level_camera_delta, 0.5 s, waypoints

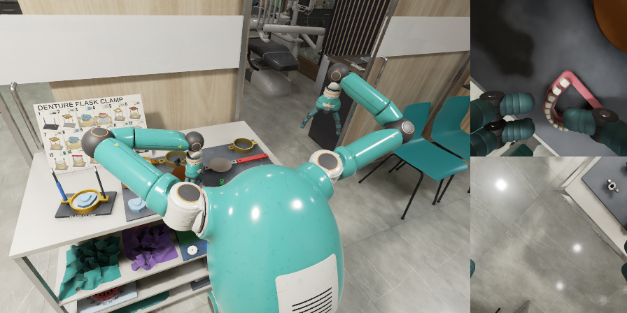R 404 548 943, 0 100 0, -95 0 32, 126, tips 0 -75 146, 12 74 147, -12 74 147. L -106 768 763, 0 100 0, 37 0 93, 21, tips 0 20 130, 12 -18 131, -12 -18 131. Base. Camera 810, 5 61 79, 100 -8 0

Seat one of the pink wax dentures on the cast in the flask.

R500500500 L509526497500500500499t500500500i500500501m500499500 B500500500
